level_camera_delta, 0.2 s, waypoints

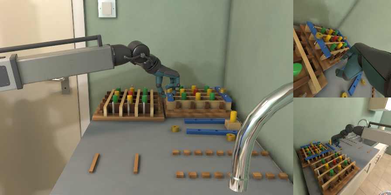R 93 302 1065, 17 98 9, 85 -19 49, 16, tips 15 23 122, 15 72 123, 6 37 87, -9 32 78, -18 32 70. Base. Camera 1338, 0 29 96, 100 -1 0

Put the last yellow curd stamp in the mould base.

R498499501500500500501t500500500i500499500m500500500r500499499l500500500 B503498500
